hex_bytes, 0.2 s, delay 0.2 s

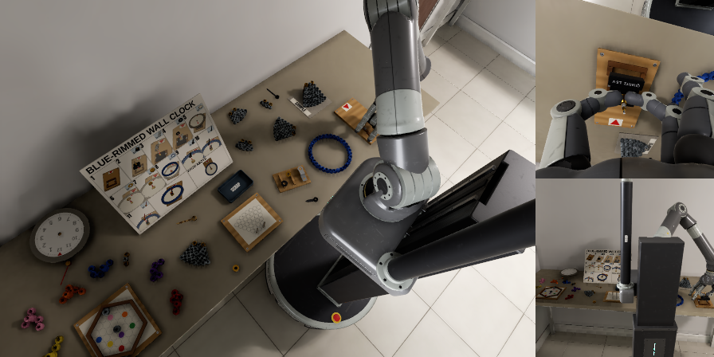R 519 979 750, -3 100 0, -64 -2 -77, 2, tips 0 -15 158, 30 94 176, 0 10 160, -30 94 176. Base. Camera 1049, 7 90 43, 100 -8 0

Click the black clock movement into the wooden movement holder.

7F980685D800800800FF18008008008008008008007F57F4800800800800800800
